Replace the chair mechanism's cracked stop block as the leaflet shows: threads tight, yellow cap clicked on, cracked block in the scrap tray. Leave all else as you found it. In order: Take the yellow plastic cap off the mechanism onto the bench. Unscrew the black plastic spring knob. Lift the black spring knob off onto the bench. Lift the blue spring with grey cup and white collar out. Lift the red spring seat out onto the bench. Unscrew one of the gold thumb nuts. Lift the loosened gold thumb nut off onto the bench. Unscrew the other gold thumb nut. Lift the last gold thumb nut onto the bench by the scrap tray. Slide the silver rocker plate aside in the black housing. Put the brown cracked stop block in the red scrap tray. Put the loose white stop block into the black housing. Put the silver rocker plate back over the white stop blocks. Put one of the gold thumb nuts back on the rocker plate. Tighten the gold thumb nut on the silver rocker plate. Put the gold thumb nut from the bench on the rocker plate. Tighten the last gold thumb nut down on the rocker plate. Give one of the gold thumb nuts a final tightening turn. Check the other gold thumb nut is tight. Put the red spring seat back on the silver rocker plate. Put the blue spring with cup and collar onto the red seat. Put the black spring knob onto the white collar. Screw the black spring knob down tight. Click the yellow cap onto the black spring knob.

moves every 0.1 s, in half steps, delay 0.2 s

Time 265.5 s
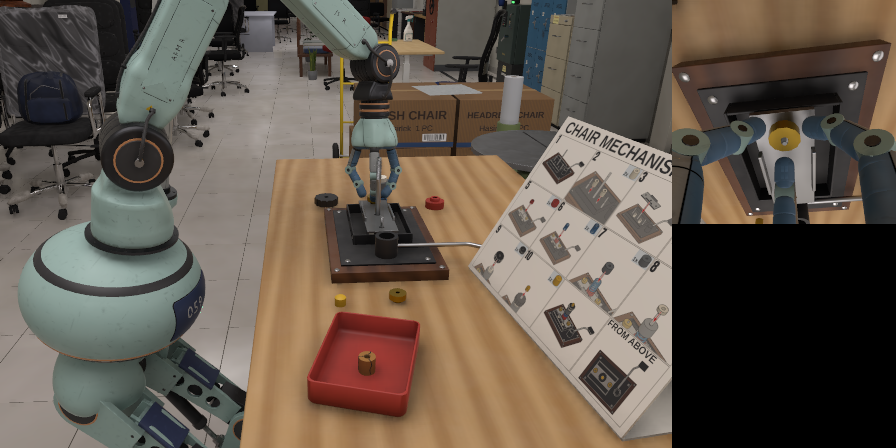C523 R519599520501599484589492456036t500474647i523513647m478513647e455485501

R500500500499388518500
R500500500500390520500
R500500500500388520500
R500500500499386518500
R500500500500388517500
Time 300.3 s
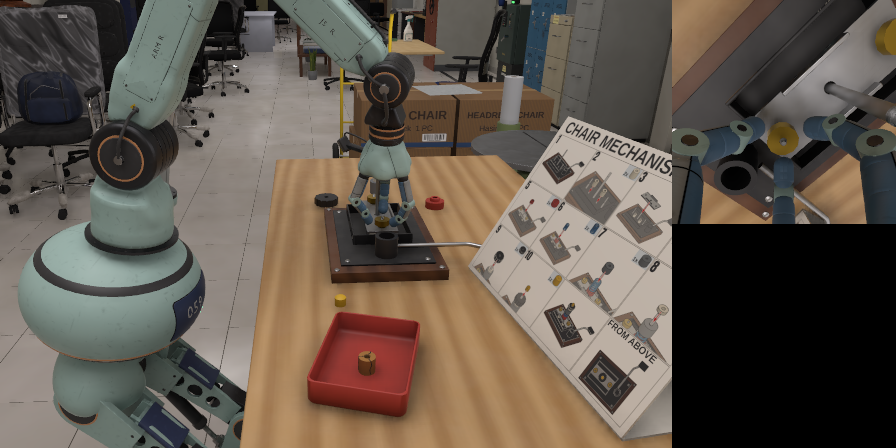C523 R520598489499599516588493546037t500474647i523513646m477513647e452483486

R500500500501388479500
R500500500500386480500
R500500500500384480500
R500500500503384480500
R500500500503386480500
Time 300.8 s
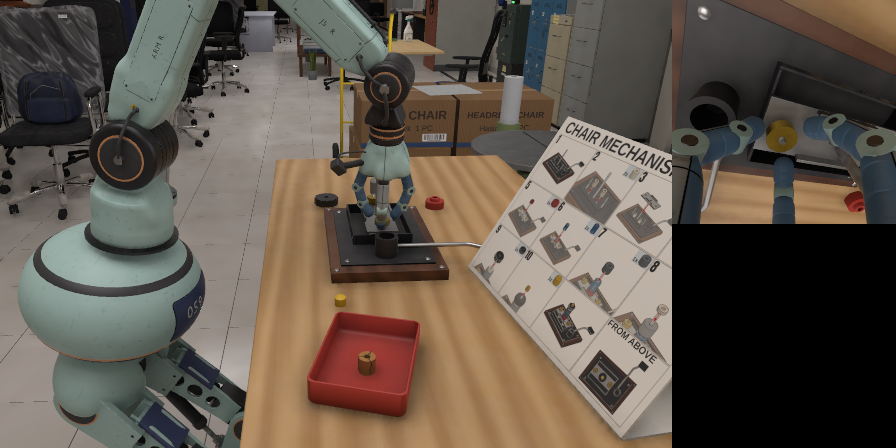C523 R521598489499599516511484598037t500474647i523513646m477513647e452484486

R500502500501386479500
R500504500500394480500
R500502500500434489500
R500502500500474497500
R500500500
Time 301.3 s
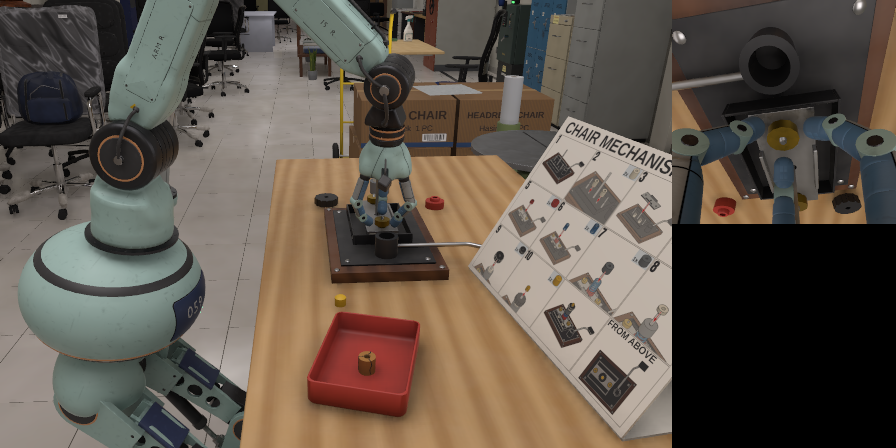C523 R521599489499599516415491551037t500474647i523513646m477513647e453484486

hold
Rt500505500i496498500m505498500
R500502500500502500500
R500506500499504499500t500505500i496498500m505498500
R499504501492504500500t500505500i496498500m505497500
R500500503484504499500t500505500i496498500m504497500
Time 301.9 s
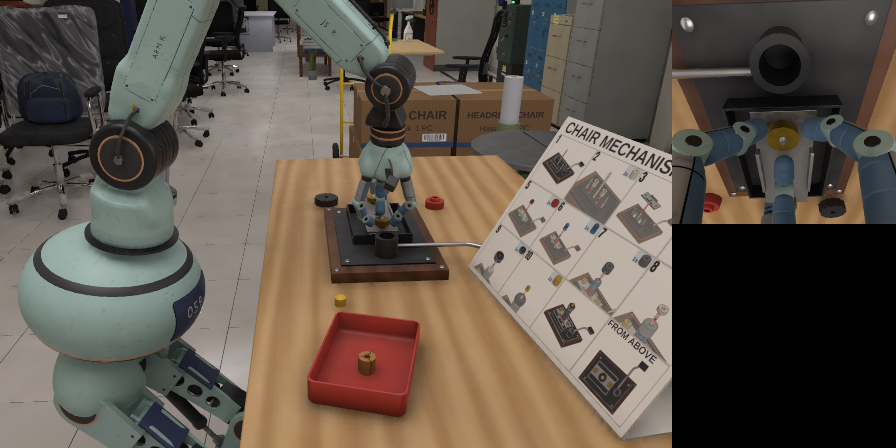C523 R521599489499599516412491547030t500477647i521512646m480512647e453484486

R500500503489506500500t500500499i496497500m505497500
R499500501496518501500t500502499i499499500m502498499
R500500500499554507500t500509496i491495496m509494495
R500500500499592510500t500516493i484492491m516490490
R500502500499612510500i484491491m516489490
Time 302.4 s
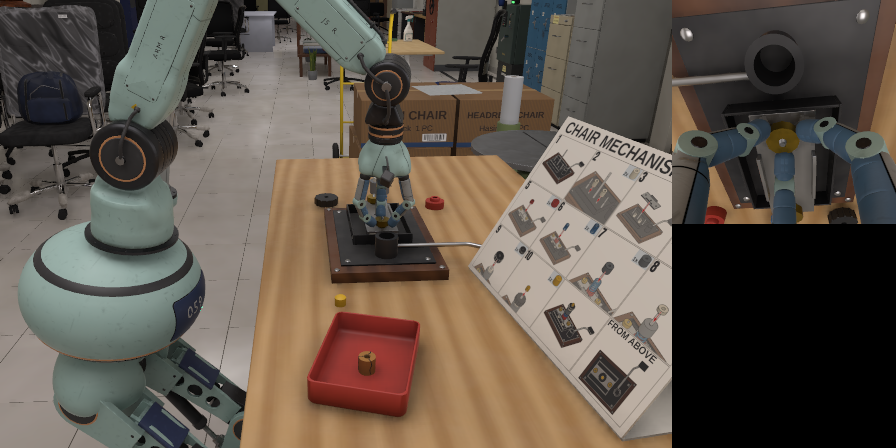C523 R520599489500600509416495555024t500479647i518510647m484510648e452483488

R499500499499616510500t500516493i483490490m517487489
R499500499500614511500t500517492i482489489m518486488
R499500499500614511500t500518492i481488488m519485487
R497498500500616511500
R497498500500616511500m519484487
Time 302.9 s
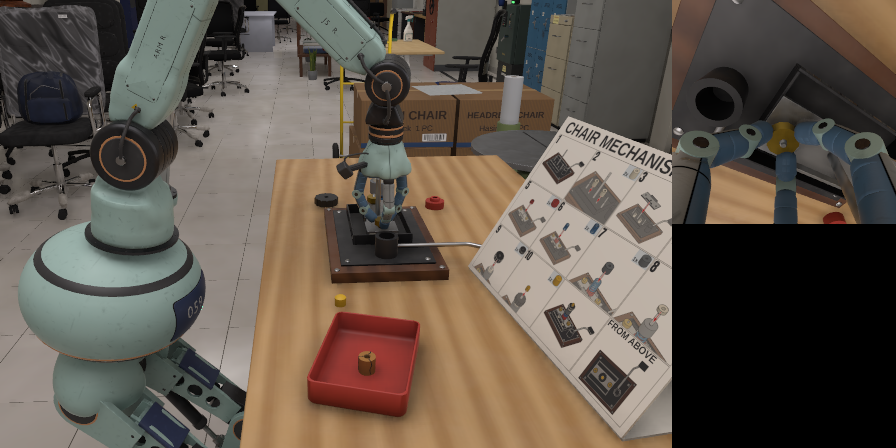C523 R521600489500600509499491600020t500481646i516510646m486510646e452483488

R497500500500614511500
R497500500500614511500
R497500500500616511500
R496500501502618513500
R497498503502618513500m517483487
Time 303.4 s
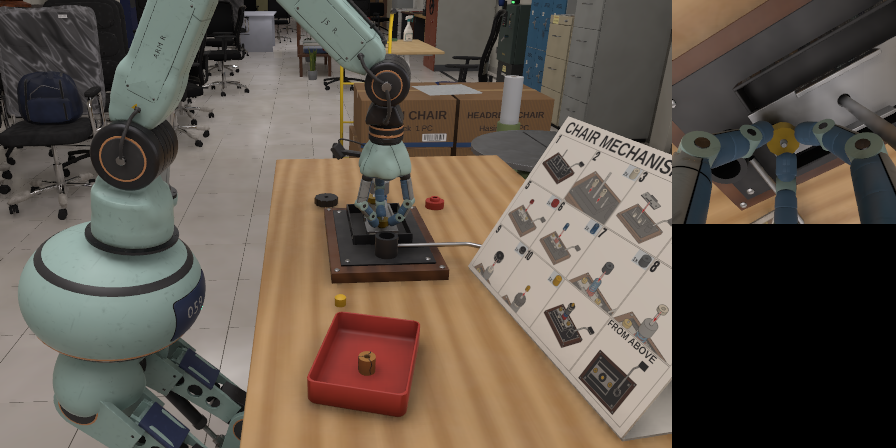C523 R521600489500600508587496549020t500481646i515510646m486510646e452483488

R497498503500614511500
R497500503500614511500
R497498503500614511500
R497498503500616511500
R497498503500614511500t500518491m516483489
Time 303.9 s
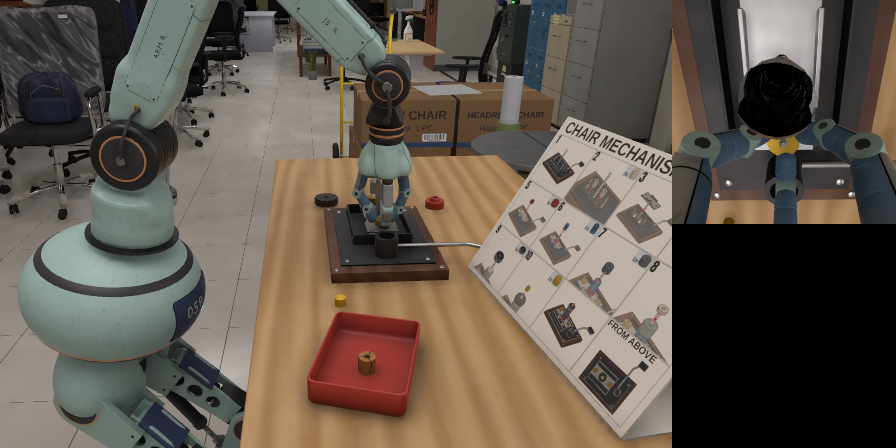C523 R521600489500600508584504446020t500481647i515510646m486510645e453484488

R499498504502616510500
R499498504502616510500
R499498504500616511500
R500498503500616511500
R500498503500616511500
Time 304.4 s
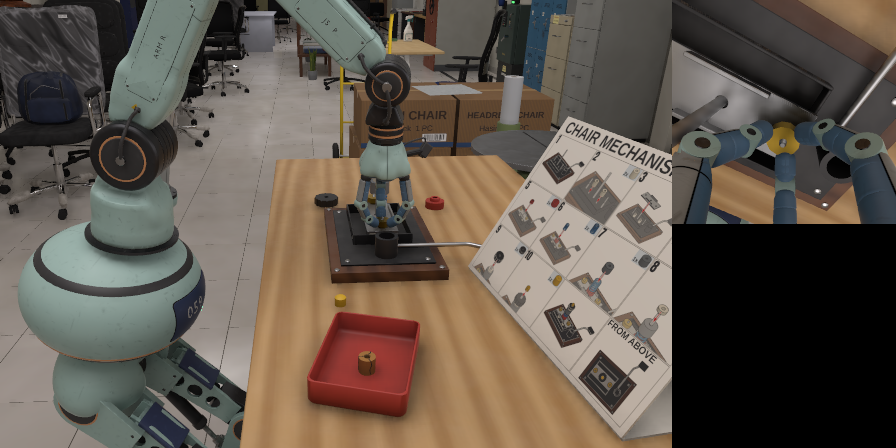C523 R521600489500600508491508401020t500481647i515510646m486509646e453483488

R500498503502614510500
R500498503502616510500
R500498503499608510500i483487489m517483488
R500498503499568507500
R501498501500526503500
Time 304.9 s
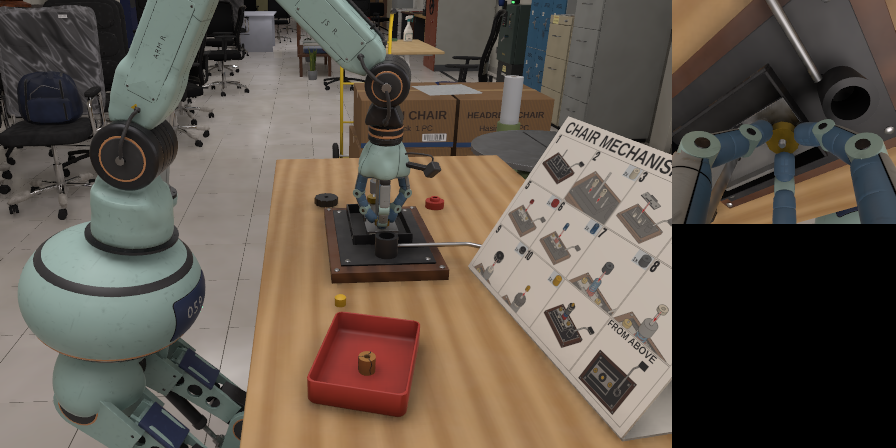C523 R520600489500600509408503461020t500481647i515510645m485509646e453484488

R501498501
hold
R501498501501498499500t500515493i487490493m514489492
R501498501503496500500t500505498i495497498m504495498
R501496501504488499500t500499500i501500500m499500500
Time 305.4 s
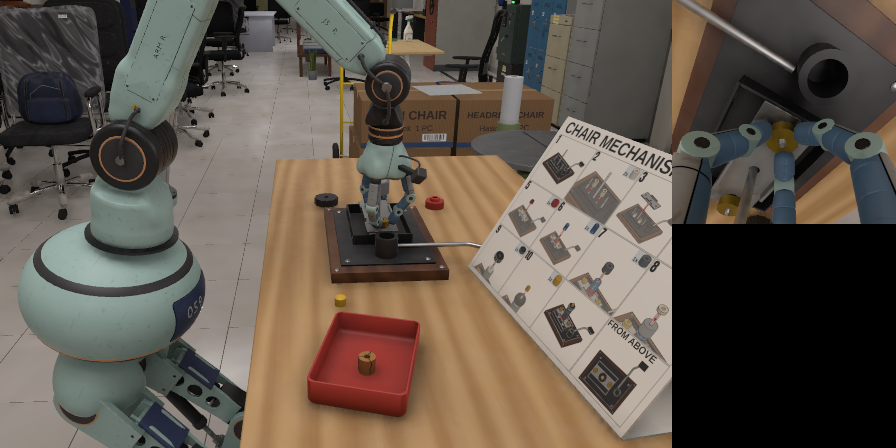C523 R520600489499600509400500491020t500480647i515509645m485509646e453484488

R501494501507448493500t500497500i503501500m497501500
R501494499510408487500t500495500i504502500m496502500
R501496499510388484500t500494500i506502500m493504500
R501498499508382483500t500496499i506502500m495503500
R500498500504384482500t500499499i503501500
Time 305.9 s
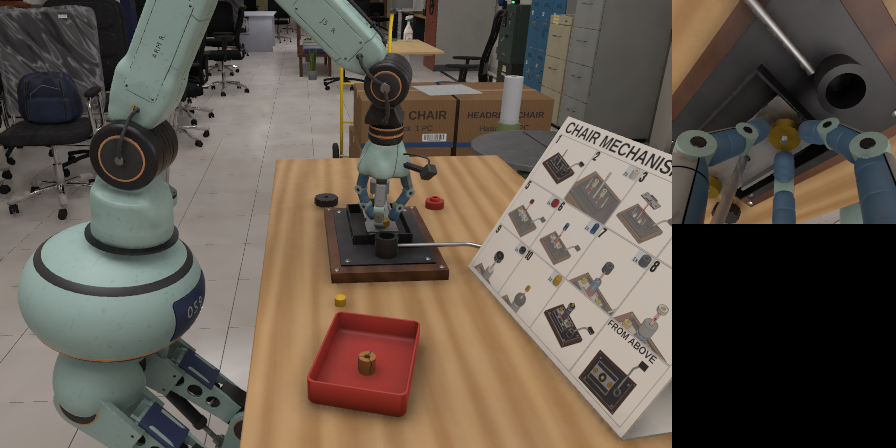C523 R520599489500599513410505457027t500477647i519512646m483510646e452483487

R499500499503384480500
R500500500503384480500
R500500500503386480500
R500500500501386479500
R500500500501384479500
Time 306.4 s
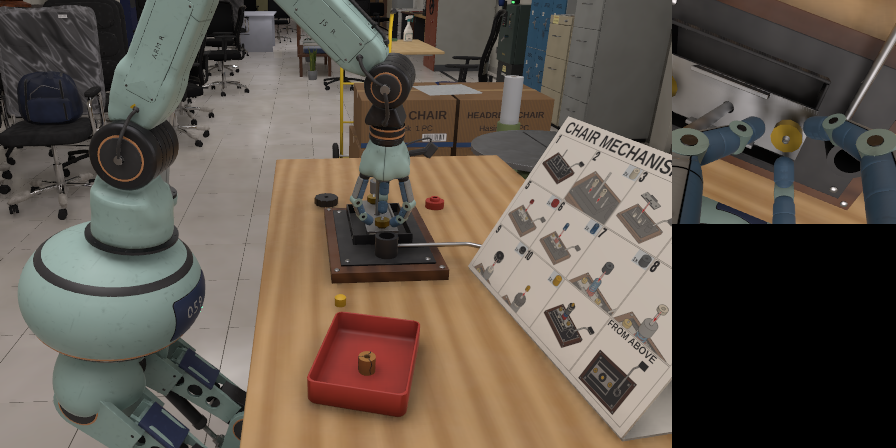C523 R521598489499599516498516401036t500474646i523513646m478513647e453484486

R500500500501386482500
R500500500501384482500
R500500500501386479500
R500500500501386479500
R500500500501386482500
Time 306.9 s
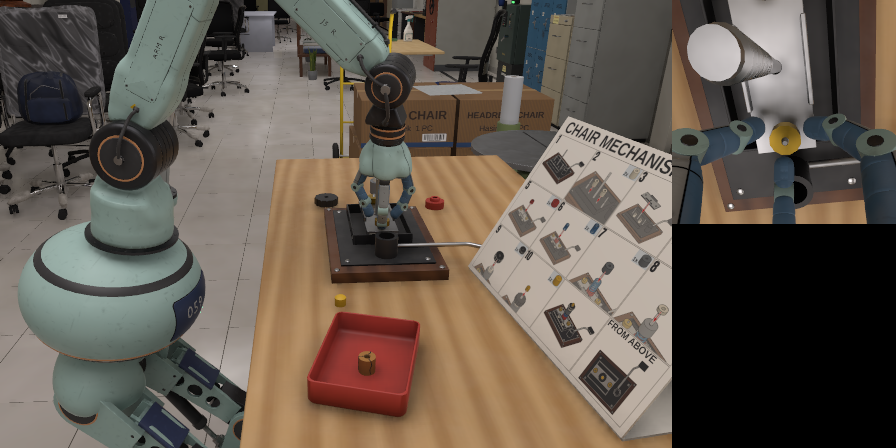C523 R521598489499599516588509454036t500474646i523513646m478513647e453484486

R500500500501384482500
R500500500501386479500
R500500500501388479500
R500500500500384480500
R500500500500384480500
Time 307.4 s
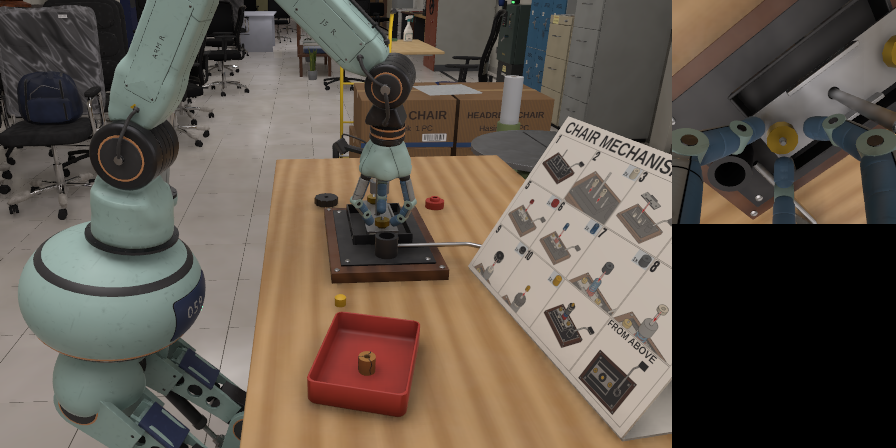C523 R521598489499599516583491555036t500474646i523513646m478513647e452484486

R500500500503384480500
R500500500503386480500
R500500500500384480500
R500500500500384480500
R500502500501384479500
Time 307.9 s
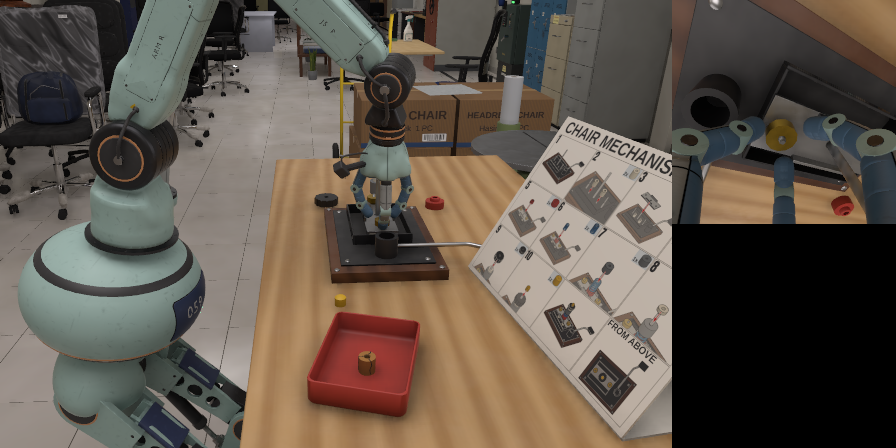C523 R521598489499599517489483598036t500474646i523513646m478513647e453484486

R500504500503394480500
R500502500501434487500
hold
R500500500500496500500
hold
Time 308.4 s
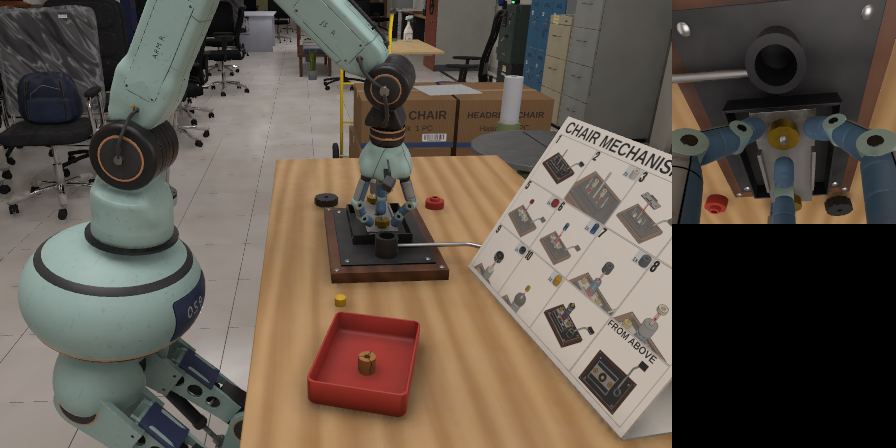C523 R521599489499599517413491548036t500474646i523513646m478513647e453484486

hold
hold
hold
R500502500500502500500t500505500i497498500m504498500
R500506500497504500500
R499504501492504500500i497498500m504498500
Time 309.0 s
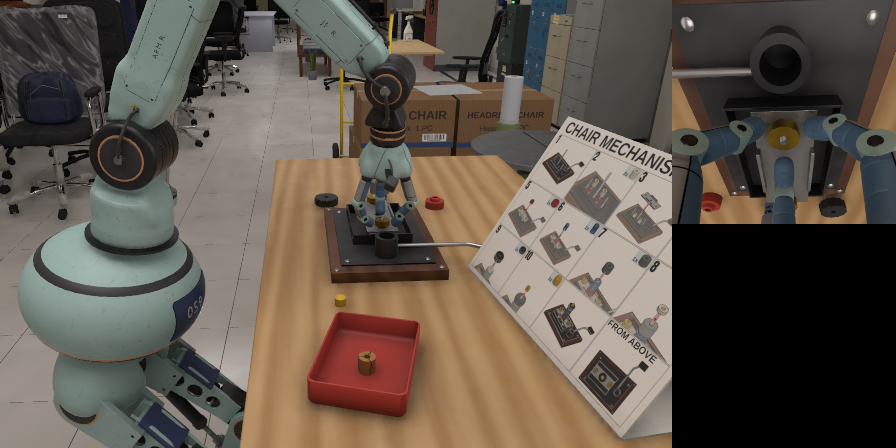C523 R521599489499599517412491547036t500474646i523513646m478513647e453484486

R500500503484504499500t500505500i496498500m504497500
R500500503489506500500m504497500
R499500501494516503500t500500501i496498500m504497500
R499500499499554507500t500499500i499499500m502499500
R500500500500592508500t500508497i493496497m508495496
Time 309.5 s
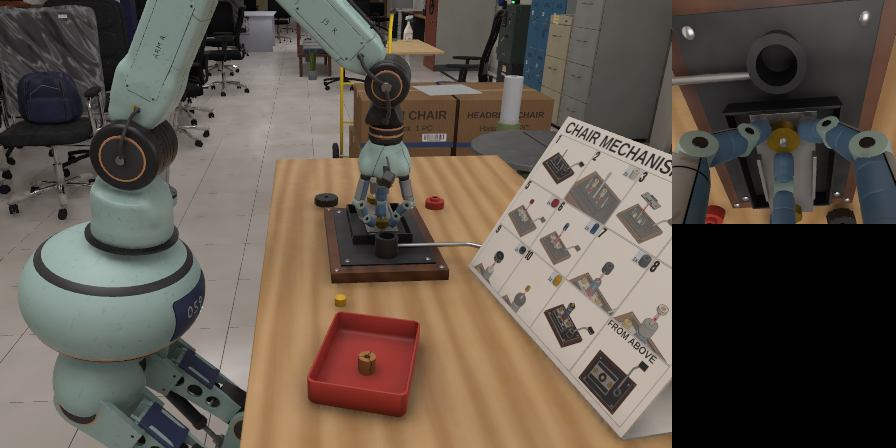C523 R521600489500600509415495552025t500479647i518511646m483509647e452483488

R500500500499610510500t500515493i486492492m514490491
R500500500499614510500t500520490i480489488m520485486
R500500500500616511500i482489489
R499500499500616511500t500518491
R499500499499616513500i484489490
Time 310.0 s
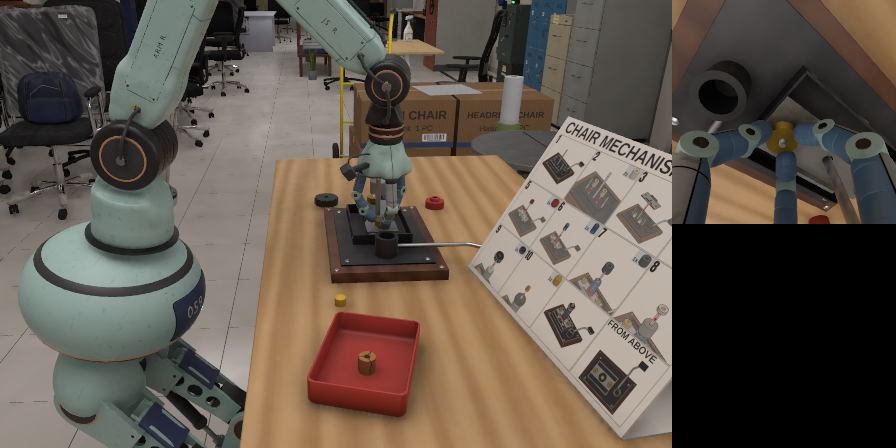C523 R521600489500600509488491599020t500481646i515509645m486510646e452483488

R497500500499614513500m518484487
R497500500500614511500
R497500500500614511500
R497500500500616511500
R496500501499614513500m517483488
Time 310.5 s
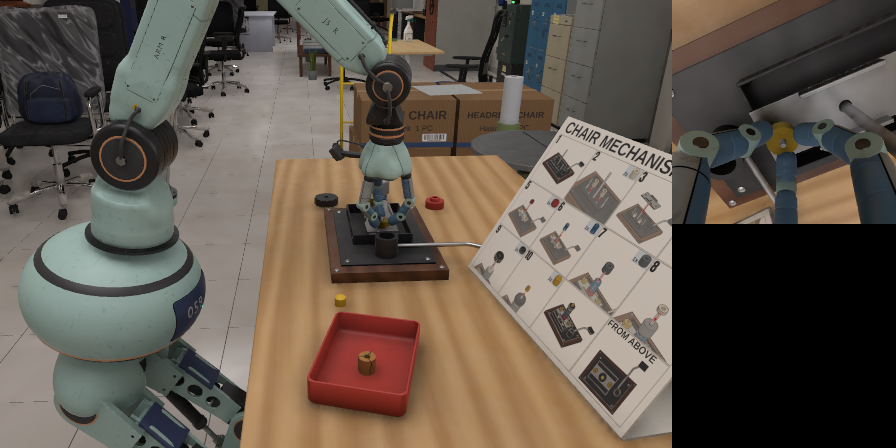C523 R521600489500600509582495557020t500481646i515509645m486511646e453484488

R496498501499616513500
R496500501500614511500
R496500501500616511500i483490490m516482488
R496498504500618511500
R496500504500618511500i482491490m514481488
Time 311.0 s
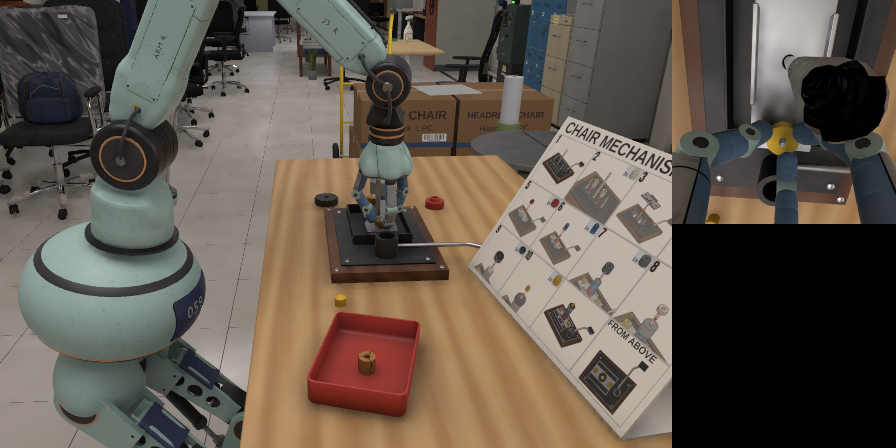C523 R521600489500600508589504455020t500481647i515508645m487511645e453484488

R497500503500610511500
R499500504502584510500i481492490m513478488
R500500500500488497500
R500502500499458496500i481495490m511476489
Rt500509496i488496494m514489492
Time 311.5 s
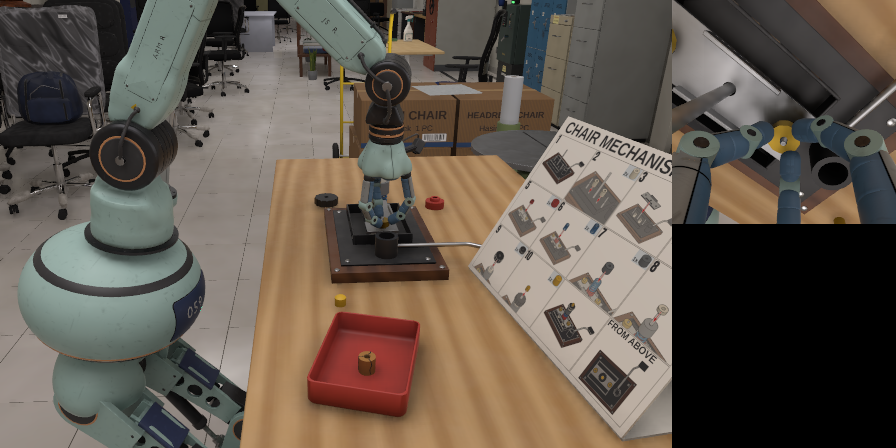C523 R521599489500600509523509403020t500482646i517506645m489513645e452483488

Rt500511495i488495493m516489490
Ri487494492m517489489
R494506503501502501500t500512494m518488489
R496506501500524503500i486493491m518487488
R496506501500550506500
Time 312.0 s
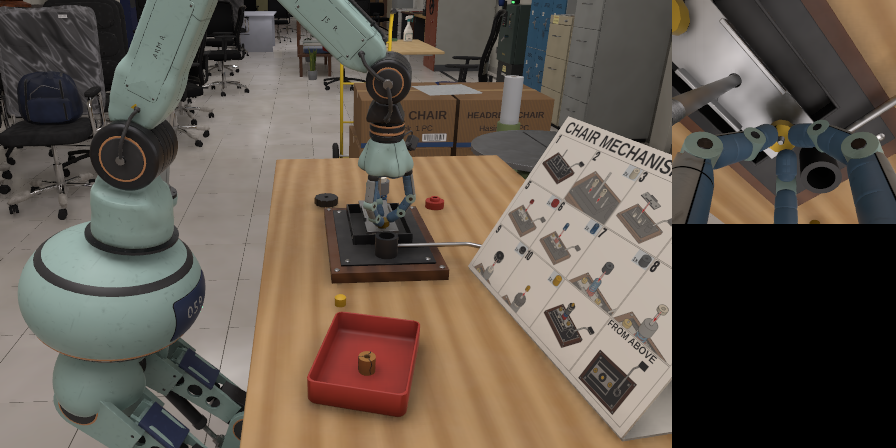C523 R521599488500600508539507408013t500486645i512506644m487510645e452483488

R497506503500564506500
R500508503500566506500
R500508503500544506500
R500508503500518503500
hold
